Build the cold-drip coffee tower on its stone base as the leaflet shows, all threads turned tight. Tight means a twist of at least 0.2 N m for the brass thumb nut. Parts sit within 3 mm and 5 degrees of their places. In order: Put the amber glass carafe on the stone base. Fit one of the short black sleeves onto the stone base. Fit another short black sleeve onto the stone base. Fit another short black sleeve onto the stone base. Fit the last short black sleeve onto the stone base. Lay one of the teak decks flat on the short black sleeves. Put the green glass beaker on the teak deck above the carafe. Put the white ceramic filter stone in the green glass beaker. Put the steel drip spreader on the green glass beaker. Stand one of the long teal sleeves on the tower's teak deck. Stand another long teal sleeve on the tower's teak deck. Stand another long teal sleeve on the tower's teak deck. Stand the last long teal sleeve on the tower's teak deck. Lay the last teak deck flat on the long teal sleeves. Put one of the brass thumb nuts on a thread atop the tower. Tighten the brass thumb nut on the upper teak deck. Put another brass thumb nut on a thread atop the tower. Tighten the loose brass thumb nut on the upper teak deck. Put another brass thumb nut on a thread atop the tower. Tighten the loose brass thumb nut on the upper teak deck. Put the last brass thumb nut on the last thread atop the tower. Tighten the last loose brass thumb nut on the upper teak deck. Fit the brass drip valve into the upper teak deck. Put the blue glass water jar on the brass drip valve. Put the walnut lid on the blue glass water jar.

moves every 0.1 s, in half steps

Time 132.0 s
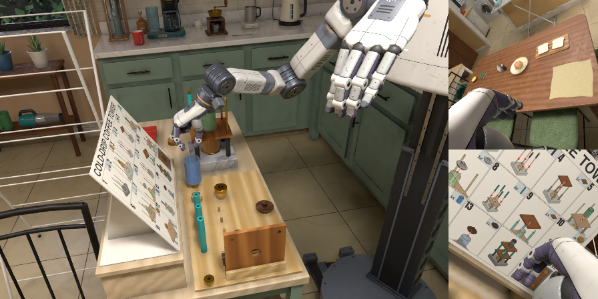C532 R469635474498600502401499484024t515528624i524566625m506566625r490540566l479539560e552608532 L549553371500600500577500564096t515512623i521394624m504394625r487393622l472396602e632528337

R517564398496478498500
R518566399499478498500
R518564411499482498500
R516556428497486499500
R512540452497490499500
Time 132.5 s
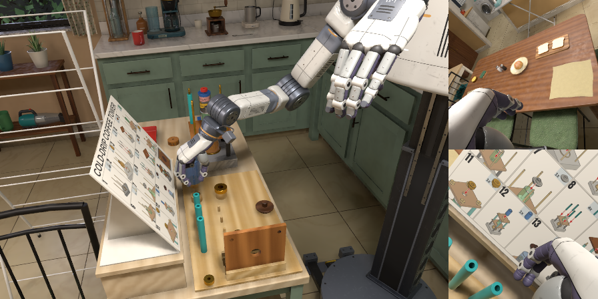C532 R473650451500600501405500468024t515528624i524566625m506566625r490540566l479539560e552613519 L549553371500600500577500564096t515512623i521394624m504394625r487393622l472396602e632528337

R506520478
hold
hold
hold
R498514501
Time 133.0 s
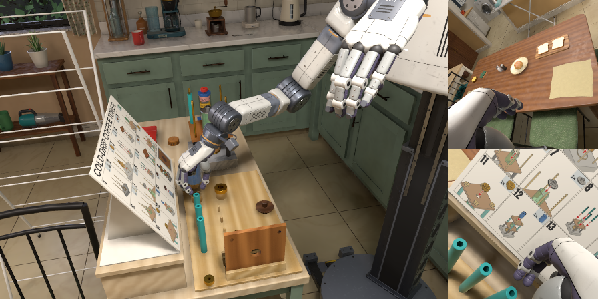C532 R474653448500600500406500466024t515528624i524566625m506566625r490540566l479539560e553613517 L549553371500600500577500564096t515512623i521394624m504394625r487393622l472396602e632528337

R498528501t500503500i500496500m500496500
R500538500
R500534500i500496500m500496500
R500522500t500503500i500495500m500495500
hold
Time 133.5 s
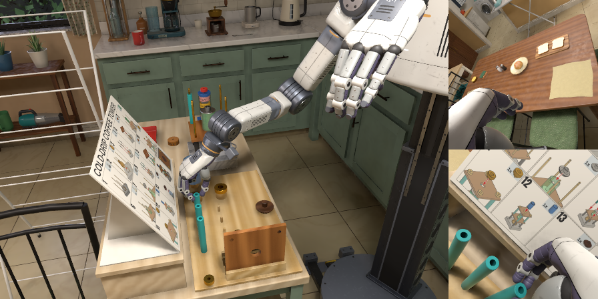C532 R473659448500600500406500466016t515531624i524561625m506561625r490540566l479539560e554614516 L549553371500600500577500564096t515512623i521394624m504394625r487393622l472396602e632528337

Rt500503501i500495500m500495500
Rt500498500i500501500m500495500
Rt501507498i499497499m500497499r500500499l500500499
R500488500t502516494i498493497m499495496r500500497l500500497
R500464500t502517495m499496497
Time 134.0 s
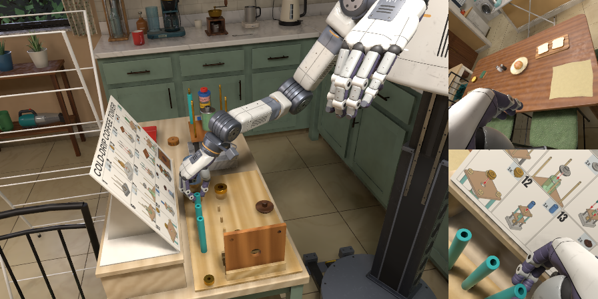C532 R474659448500600500406500466011t515532624i524559625m506558625r490540565l479539559e554614516 L549553371500600500577500564096t515512623i521394624m504394625r487393622l472396602e632528337

R498438501t501514495m499495497r500500497l501500497
R501420502500498500500t501514496i499492498m500494498r500500497l501501498
R501408513500494500500i499491497m500493497l501501498
R502398531497490499500t500514496r500500497l500500498
R501396555497488499500t500515495i498490497m500492497l500500498
